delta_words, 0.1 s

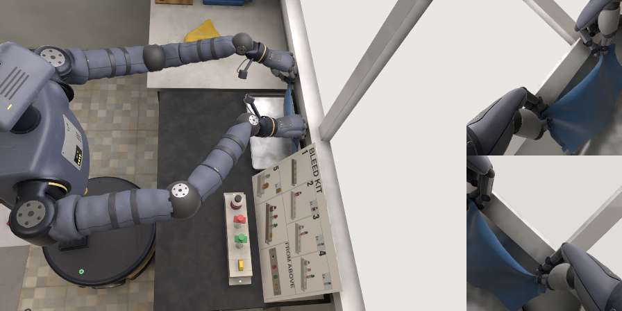R 329 998 592, 55 84 5, 81 -54 20, 0, tips 17 35 127, 24 47 125, 7 43 125, -10 43 56, -22 42 51. L 312 993 806, 55 84 2, -80 52 31, 0, tips 20 -40 123, 23 -55 125, 5 -39 119, -11 -43 56, -22 -41 51. Base. Camera 1995, 10 89 44, 99 -11 0

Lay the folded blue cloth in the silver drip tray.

R right 1 down 31 near 4 tipright 1 open 1t500527491i497494497m499495495r500500500l501499500 L right 1 down 29 tipright 2 open 1t497486495i498509497m500492502r500500500l501500500 B500500500
